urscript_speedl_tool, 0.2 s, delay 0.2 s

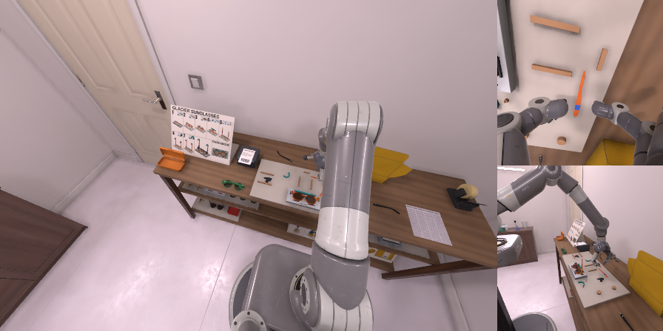R 402 803 557, 14 99 -4, 14 2 99, 32, tips 0 -28 158, 30 125 157, 0 26 160, -30 124 157. Base. Camera 870, 0 80 61, 100 0 0

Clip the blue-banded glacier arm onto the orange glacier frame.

speedl(in_tool([0.001, 0.004, 0.005, -0.01, 0.04, 0.06]), a=5)
rq_move(201)
set_thumb([0.000, 0.000, 0.000])
set_index([0.000, 0.000, 0.000])
set_middle([0.000, 0.000, 0.000])
set_ring([0.000, 0.000, 0.000])
set_base([0.000, 0.000, 0.00])
